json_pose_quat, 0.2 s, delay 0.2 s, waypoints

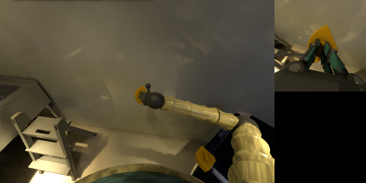R 683 -93 229, 79 17 -60, -6 -94 -34, 15. Base. Head -5 42. Camera 134 -8 766, 74 -6 -67, -9 -100 0
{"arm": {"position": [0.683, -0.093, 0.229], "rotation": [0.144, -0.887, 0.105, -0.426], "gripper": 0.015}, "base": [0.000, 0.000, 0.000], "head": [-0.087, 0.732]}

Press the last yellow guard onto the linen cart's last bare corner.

{"arm": {"position": [0.682, -0.093, 0.229], "rotation": [0.143, -0.888, 0.108, -0.425], "gripper": 0.000}, "base": [0.019, -0.001, -0.121], "head": [-0.088, 0.732]}
